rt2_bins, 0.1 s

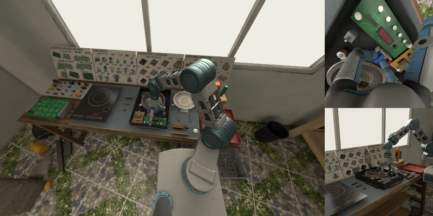R 462 263 69, -5 13 -99, 7 99 13, 16, tips 0 -18 157, 124 0 138, 0 17 157, -124 0 138. Base. Head 3 55. Camera 12 167 762, 57 3 -82, 5 -100 0

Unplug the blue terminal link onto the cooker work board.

0 128 128 128 128 128 128 233 128 130 128 128 128 128 128 128 128 128 128 128 128 128 128 128 128
